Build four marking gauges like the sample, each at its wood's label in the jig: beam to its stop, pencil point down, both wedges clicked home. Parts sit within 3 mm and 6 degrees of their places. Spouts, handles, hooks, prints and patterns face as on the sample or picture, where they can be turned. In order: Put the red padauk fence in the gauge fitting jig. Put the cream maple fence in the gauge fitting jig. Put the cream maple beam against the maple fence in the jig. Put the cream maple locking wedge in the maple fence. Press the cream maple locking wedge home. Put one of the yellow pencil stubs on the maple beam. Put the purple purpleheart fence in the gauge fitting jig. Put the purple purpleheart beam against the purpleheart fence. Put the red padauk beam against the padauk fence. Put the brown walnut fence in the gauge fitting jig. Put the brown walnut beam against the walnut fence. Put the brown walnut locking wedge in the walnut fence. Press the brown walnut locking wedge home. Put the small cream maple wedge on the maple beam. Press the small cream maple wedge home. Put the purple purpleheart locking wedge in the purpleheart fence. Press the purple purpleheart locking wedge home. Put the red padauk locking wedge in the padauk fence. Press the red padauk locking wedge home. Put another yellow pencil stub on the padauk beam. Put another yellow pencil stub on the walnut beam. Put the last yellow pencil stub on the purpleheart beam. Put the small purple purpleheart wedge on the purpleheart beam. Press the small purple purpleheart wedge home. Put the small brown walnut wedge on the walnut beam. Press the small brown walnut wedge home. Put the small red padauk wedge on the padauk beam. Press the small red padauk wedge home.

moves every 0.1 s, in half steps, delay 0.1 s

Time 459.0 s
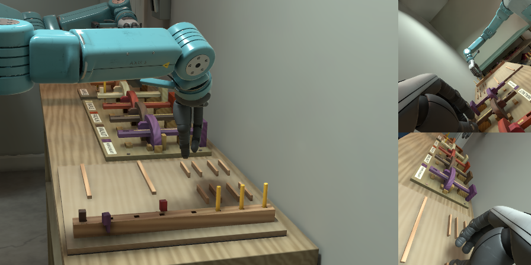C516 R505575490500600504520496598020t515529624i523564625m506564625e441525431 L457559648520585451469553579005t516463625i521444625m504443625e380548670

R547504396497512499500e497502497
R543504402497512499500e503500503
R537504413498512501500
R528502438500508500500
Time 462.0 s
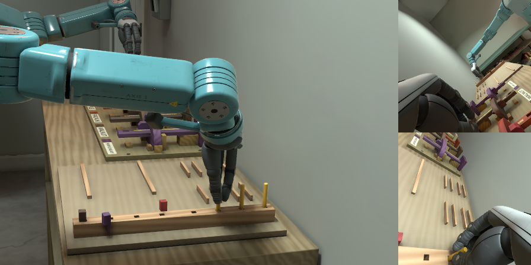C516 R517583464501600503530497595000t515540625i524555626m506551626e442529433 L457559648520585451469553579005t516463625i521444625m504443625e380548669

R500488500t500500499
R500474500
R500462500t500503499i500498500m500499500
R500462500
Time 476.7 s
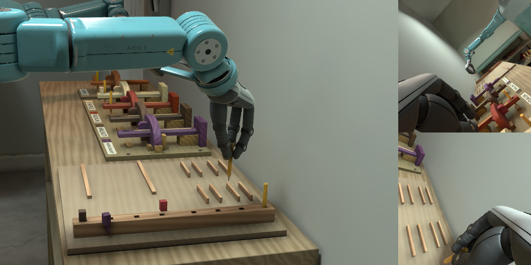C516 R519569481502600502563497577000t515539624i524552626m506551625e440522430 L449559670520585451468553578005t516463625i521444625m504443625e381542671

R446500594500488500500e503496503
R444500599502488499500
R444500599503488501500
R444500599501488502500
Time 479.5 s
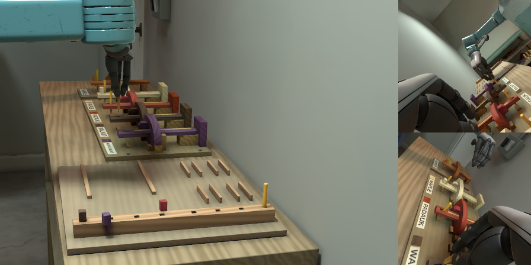C516 R457572591501600504522495597000t515539624i524552626m506551625e466519494 L449559670520585451468553578005t516463625i521444625m504443625e381542671

R500516494507500497500
R499520498504500498500
R500522500
R500524500
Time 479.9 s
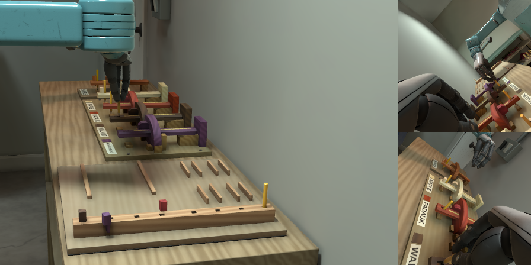C516 R457576590503600508522492597000t515539624i524552626m506551625e467522492 L449559670520585451468553578005t516463625i521444625m504443625e381542671

R500524500
R500526500
R500522500
R500516500
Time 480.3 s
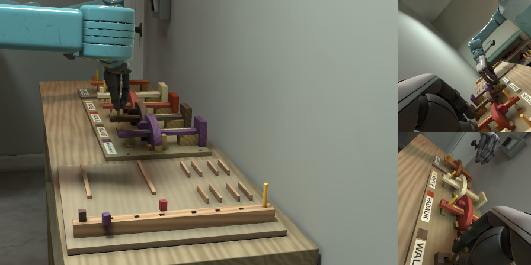C516 R457581590503600508522492597000t515539624i524552626m506551625e467525492 L449559670520585451468553578005t516463625i521444625m504443625e381542671

R500508500t500499500i500501500m500503500
R500504500t500494500i501508500m500508500
Rt500491500i500511500m500511500
Ri501510499m500510500
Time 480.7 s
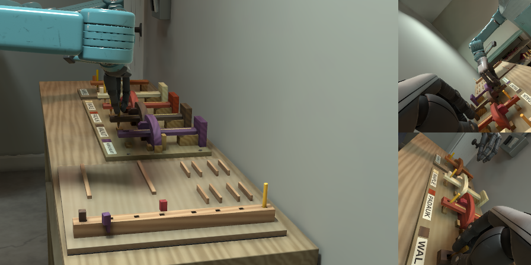C516 R457582590503600508522492597009t515534624i524559626m506558625e467526492 L449559670520585451468553578005t516463625i521444625m504443625e381542671

Ri500506499m500507500
Ri500502500m500502500
hold
hold
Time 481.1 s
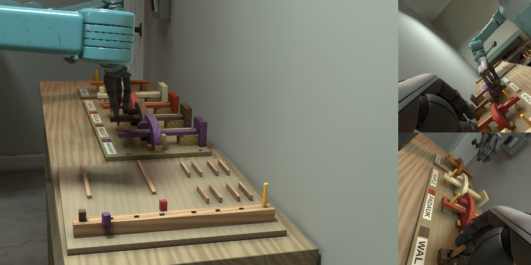C516 R457582590503600508522492597019t515530624i524564625m506564625e467526492 L449559670520585451468553578005t516463625i521444625m504443625e381542671

hold
R500484500e500482500
R500468500
R501454497
R505450491500502500500
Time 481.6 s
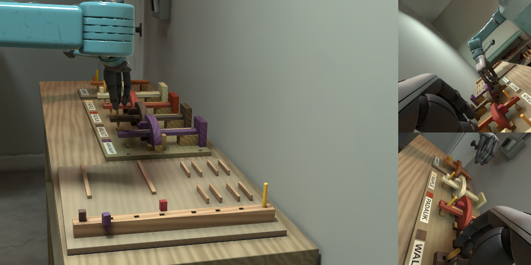C516 R457576590503600508522492597019t515530624i524564625m506564625e467522492 L449559670520585451468553578005t516463625i521444625m504443625e381541671

R516462476500506500500
R529484455498512501500
R545496431498518501500
R558500415498522501500e493494416
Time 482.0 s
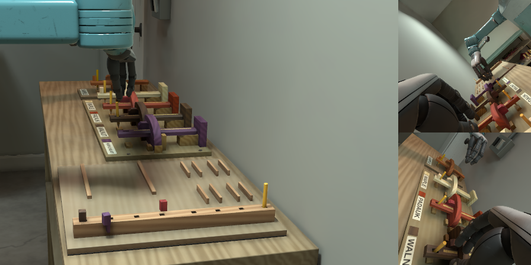C516 R463571582504600507529492595019t515530624i524564625m506564625e466519483 L449559670520585451468553578005t516463625i521444625m504443625e381542671

R564500404500524500500e487496406
R565500401498524501500t500499500e481498408
R565500401498524501500e476500410
R565500401498524501500e471500415
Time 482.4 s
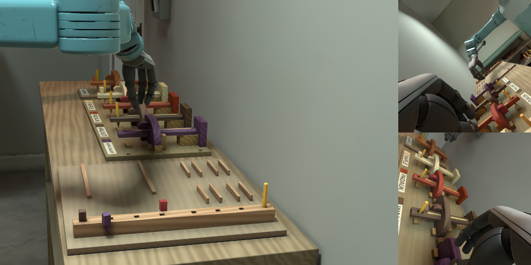C516 R476571561504600506545493589019t515530624i524564625m506564625e463519464 L449559670520585451468553578005t516463625i521444625m504443625e381542671

R565500401498526501500e468500422
R566500403498526501500e465502428
R566500403499524503500e464500435
R565502401499524503500e463502442
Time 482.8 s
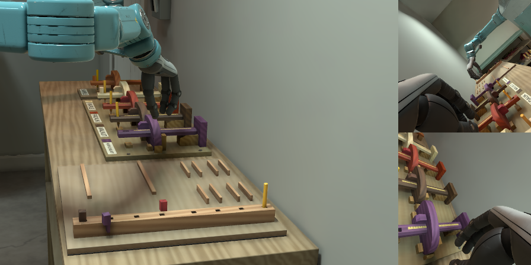C516 R489571541504600505561494579019t515529624i524564625m506564625e455519448 L449559670520585451468553578005t516463625i521444625m504443625e381542671

R565500401498524501500e462502446
R565500401498526501500e465502452
R566502403498526501500e471504462
R566500403498524501500e470502465
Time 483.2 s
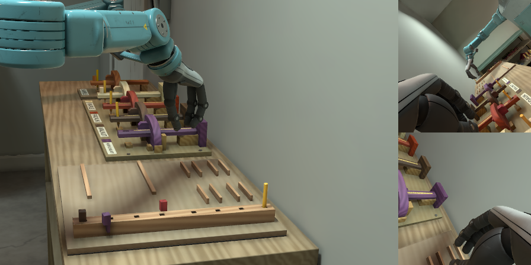C516 R503572520504600503574495567019t515529624i524564625m506564625e448520438 L449560670520585451468553578005t516463625i521444625m504443625e381542671

R565498401500524500500
R565498401500526500500
R565502401498526501500
R566502403498524501500
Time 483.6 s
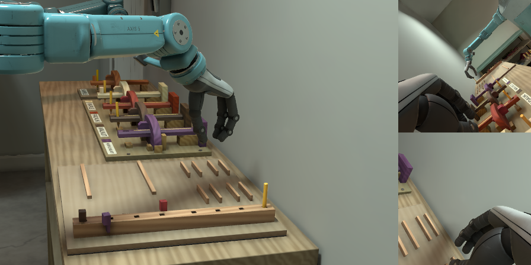C516 R517571499504600503585495553019t515529624i524564625m506564625e444521434 L449559670520585451468553578005t516463625i521444625m504443625e381542671

R566500403498524501500
R563500402500524500500
R559508408500524500500e503498503
R555518419498522501500
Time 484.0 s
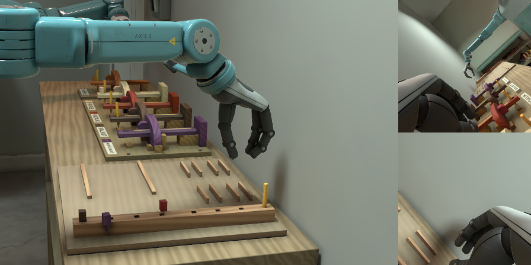C516 R530572479503600502593496538019t515529624i524564625m506564625e443521433 L449559670520585451468553578005t516463625i521444625m504443625e381542671

R541520442498516501500
R526522463500510500500
R512514482499504498500
R504506494
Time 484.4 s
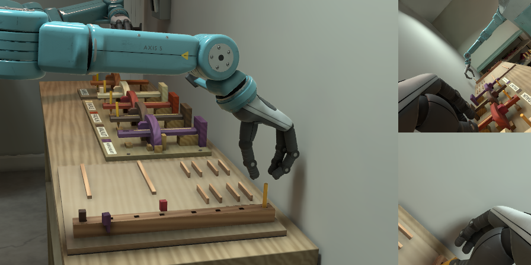C516 R536576470503600502595497530019t515529624i524564625m506564625e445522435 L449559670520585451468553578005t516463625i521444625m504443625e381542671

hold
hold
hold
R499506498
R499514498
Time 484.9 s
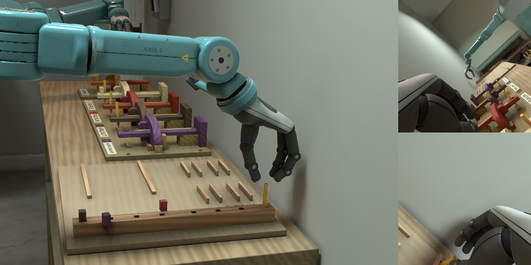C516 R536576470503600501595496530019t515529624i524564625m506564625e445522435 L449559670520585451468553578005t516463625i521444625m504443625e381542671

R499526498
R500532500
R501528502
R500520500
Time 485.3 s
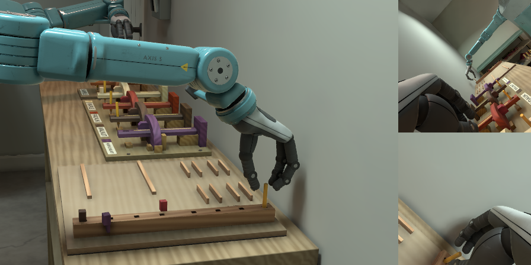C516 R536582470503600501595497530019t515529624i524564625m506564625e445524435 L449559670520585451468553578005t516463625i521444625m504443625e381542671

R500510500
hold
hold
Rt500503500i500497500m500498500
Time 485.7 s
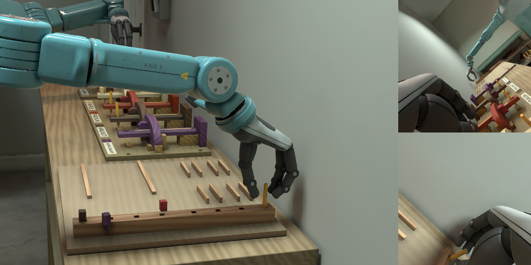C516 R536583470503600501595497530019t515529624i524564625m506564625e445525435 L449559670520585451468553578005t516463625i521444625m504443625e381542671

Rt500505500i500495500m500496500
Ri500495500m500496500
Rt500504500i500494500m500496500
Rt500504500i500494500m500496500
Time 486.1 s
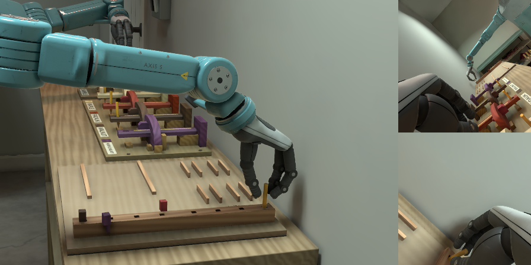C516 R536583470503600501595497530010t515534624i524558626m506560625e445525435 L449559670520585451468553578005t516463625i521444625m504443625e381542671

Rt500504500i499494500m500496500
Rt500504500i499494500m500495500
Rt500504500m500495500
Rt500504500m500495500
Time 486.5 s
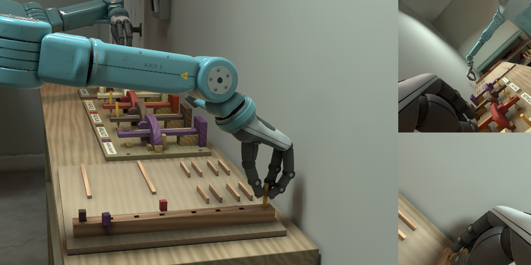C516 R536583470503600501595497530000t516538625i524552626m506554625e445525435 L449559670520585451468553578005t516463625i521444625m504443625e381542671

R500492500t500501499i500497499m500500499
R500482500i500498499m500501499
R500470500
R500462500
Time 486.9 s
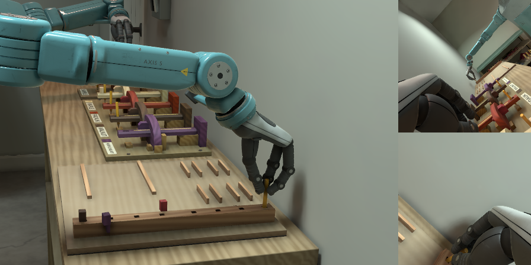C516 R536580470503600501595496530000t515539624i524550625m506554625e445524435 L449559670520585451468553578005t516463625i521444625m504443625e381542671

R500466500t500501500
R500474500
R500486500
hold
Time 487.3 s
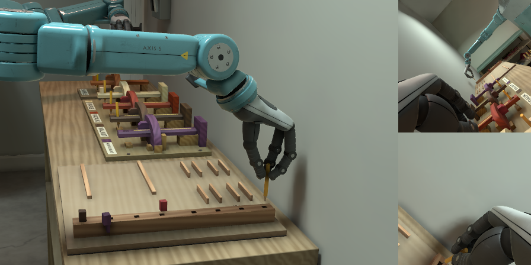C516 R536574470503600501595496530000t515539624i524550625m506555625e445522435 L449559670520585451468553578005t516463625i521444625m504443625e381542671

hold
R493500509 L504500488
R486500519500496500500 L509500470
R473500533500492500500 L517500443
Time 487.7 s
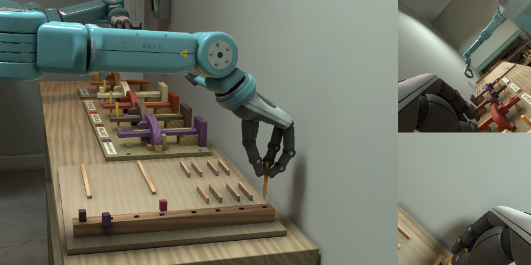C516 R534574472503600501595496531000t515539624i524550625m506555625e444522434 L449559668520585451468553579005t516463625i521444625m504443625e380543671

R461498551500488500500e486492488 L526498418
R447498570501484502500e486490488 L531500398
R438496580500480500500 L534500390e491524495
R432498587500480500500 L537500385e501520491
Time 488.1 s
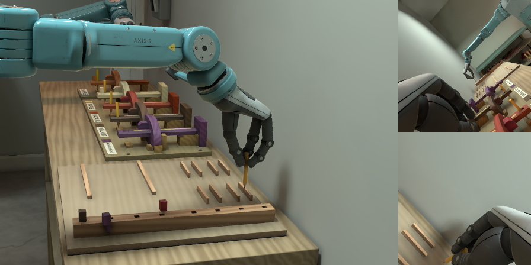C516 R524574485503600501591496541000t515539624i524550625m506555625e442521432 L456559648520585451468553579005t516463625i521444625m504443625e377549670

R431498589501480502500 L537500385
R431498589501478502500 L537500385
R431498589501478502500 L537500387
R431498589500480500500 L534500395
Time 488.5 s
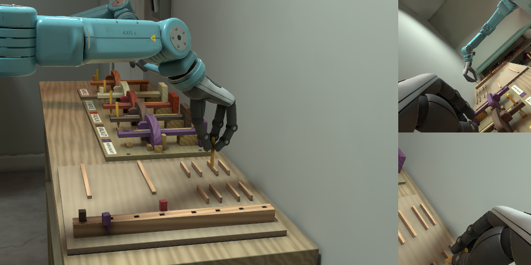C516 R510573504503600502584497554000t515539624i524550625m506555625e443521433 L463559624520585451468553579005t516463625i521444625m504443625e382553667

R432496591500482500500 L530500405
R431496589500484500500 L523500430
R431498589501486502500e528490532 L514500455
R431498589501488502500e534488540 L507500480
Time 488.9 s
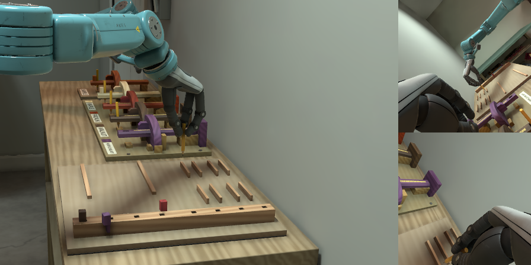C516 R495573522503600502577497564000t515539624i524550625m506555625e448520438 L468559609520585451468553579005t516463625i521444625m504443625e388555662

R432496591502490499500e539492551
R431498589500492500500e541496557
R433496589501492502500e541494563
R432498587501490502500e541496572 Le498496505
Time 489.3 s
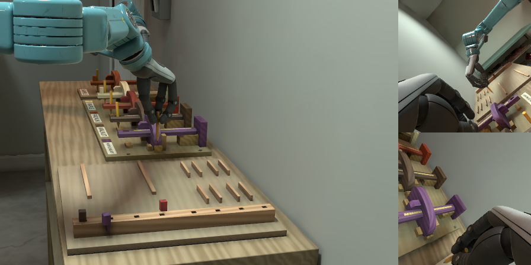C516 R481572541502600502573497569000t515539624i524550625m506555625e456519450 L468559608520585451468553578005t516463625i521444625m504443625e388556662

R434498586500490500500e538496575
R441498577502492499500e531496578
R453498563502494499500
R468498542501496502500
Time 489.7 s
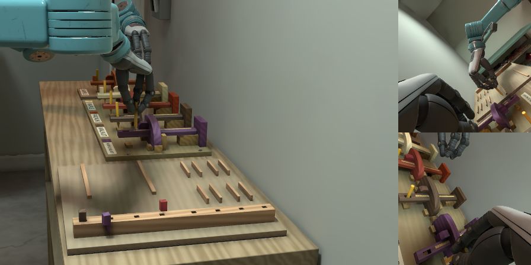C516 R469572557503600503569496573000t515539624i524550625m506555625e463518465 L468559608520585451468553578005t516463625i521444625m504443625e388555663

R478500526
R490500513500498500500
hold
hold
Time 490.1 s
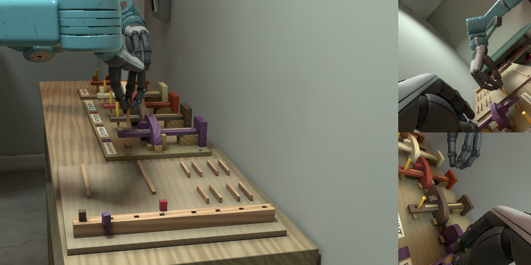C516 R466572561502600503568497574000t515539624i524550625m506555625e464518469 L468559608520585451468553578005t516463625i521444625m504443625e388555663

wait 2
R499504498
R498508494
R497514497
R497518499
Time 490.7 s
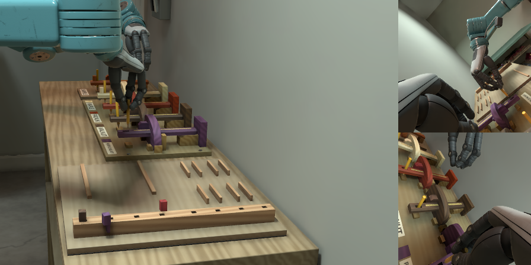C516 R466573560502600503568497574000t515539624i524550625m506555625e464519469 L468559608520585451468553578005t516463625i521444625m504443625e388555663

R498522501
R500524500
R500526500
R500526500
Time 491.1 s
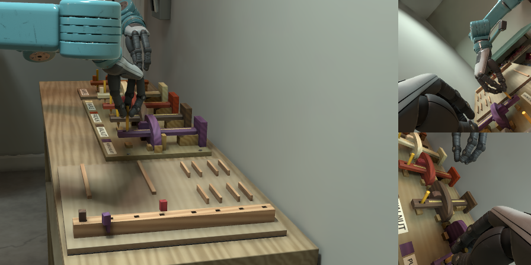C516 R466577560502600503567497574000t515539624i524550625m506555625e464522469 L468559608520585451468553578005t516463625i521444625m504443625e388555663

R500522500
R502514499
R500508500t500498500i500503500m500502500
Rt500494500i501509501m500506500
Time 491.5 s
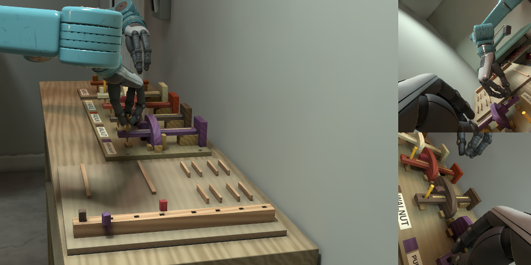C516 R466581560502600503567497574000t515539624i524550625m506555625e464524469 L468559608520585451468553578005t516463625i521444625m504443625e388555663

Rt500492500i502513501m500508500
Rt500493500i500513500m500507500
Ri499506499
hold
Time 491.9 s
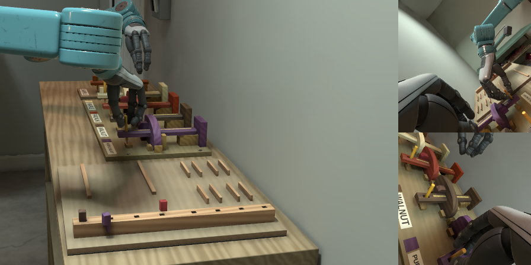C516 R466582560502600503567497574017t515531624i525563626m506563625e464524469 L468559608520585451468553578005t516463625i521444625m504443625e388555663

hold
hold
hold
R502476499
R502454499e498468496
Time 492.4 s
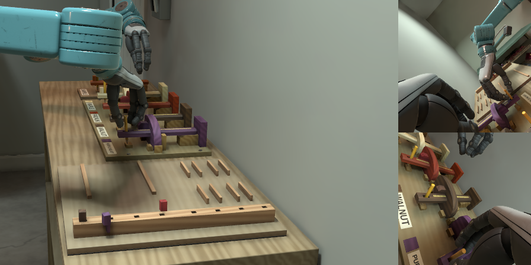C516 R466580560502600503567497574019t515530624i524564625m506564625e464523469 L468559608520585451468553578005t516463625i521444625m504443625e388555663

R500448500e498464496
R498460501e498472501
R498478501
hold
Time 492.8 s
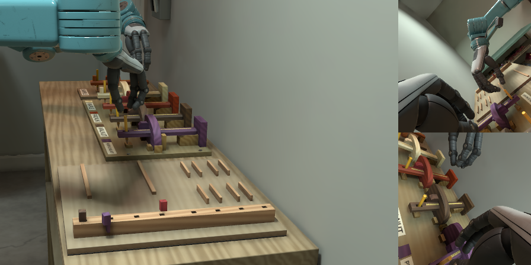C516 R466572560502600503568497574019t515530624i524564625m506564625e464518469 L468559608520585451468553578005t516463625i521444625m504443625e388555663

hold
R500500500
hold
Rt500498501i500502501m500499500
Rt499490502i499513503m499493496
Rt499476502i497527502m499482477
Rt500466499i494534499m500481461
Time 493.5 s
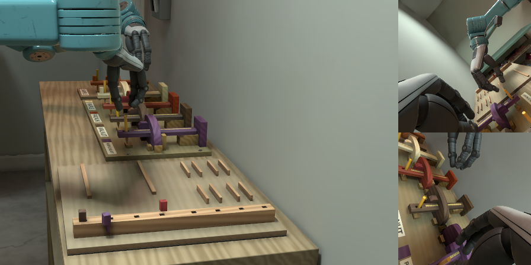C516 R466571560502600503567497574031t514519626i523578628m505554617e464518469 L468559608520585451468553578005t516463625i521444625m504443625e388555663

Rt501468497i495528496m501489459
Ri495515496m501497477
Rm500499491
Ri498503499m500501496
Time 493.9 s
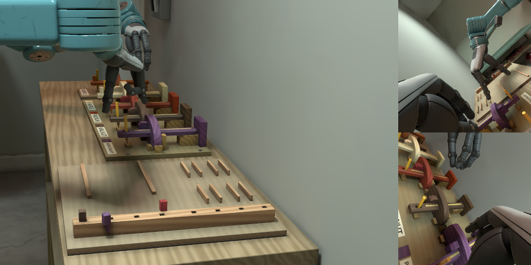C516 R466571560502600503567497574069t515489623i516602625m506542578e464518469 L468559608520585451468553578005t516463625i521444625m504443625e388555663

hold
Rm500501498
hold
hold
R502500490500496500500t500510501i500495501
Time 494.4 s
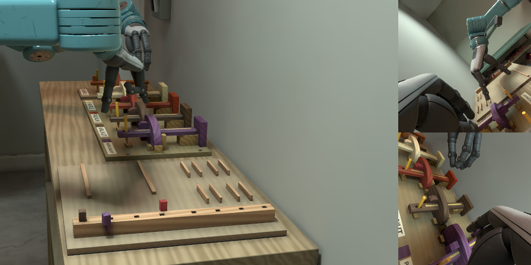C516 R466571560502600503567497574072t515488623i516605624m506544575e464518469 L468559608520585451468553578005t516463625i521444625m504443625e388555663

R508502477502488499500t500515501i500490501
R515504457502476499500t500515501i500488501
R520506438500464500500t499513500i499487500
R524506418498454501500t499513500i499487500
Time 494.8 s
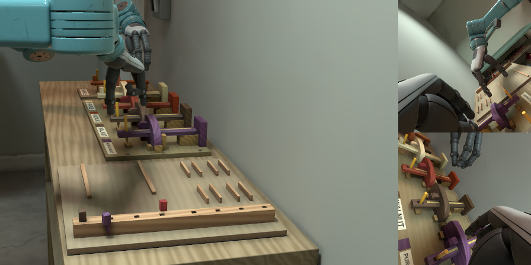C516 R468572554502600503558496581050t516503624i516593625m506544575e460519457 L468559608520585451468553578005t516463625i521444625m504443625e388555663

R527508409498448501500t500513500i500487500
R529508403500444500500t500512500i500488500
R532508404500444500500t500510500i500488500
R531508403500442500500t500509500i500488500
